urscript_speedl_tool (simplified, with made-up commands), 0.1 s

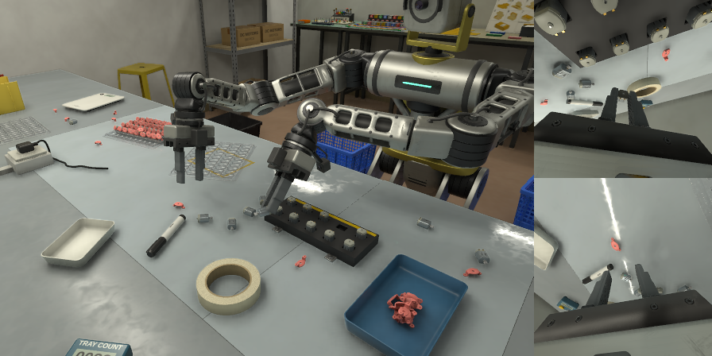R -188 405 753, -5 95 -31, 66 27 71, 42. L 0 408 627, -45 75 -49, 36 -34 -87, 18. Base. Camera 486, -1 48 88, 100 2 0

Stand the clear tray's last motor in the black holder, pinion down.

right: speedl(in_tool([0.000, 0.000, 0.000, 0.00, 0.00, 0.00]), a=5)
right: rq_move(157)
left: speedl(in_tool([0.113, 0.015, -0.069, -0.10, -0.08, 2.13]), a=5)
left: rq_move(255)
set_base([0.000, 0.000, 0.00])
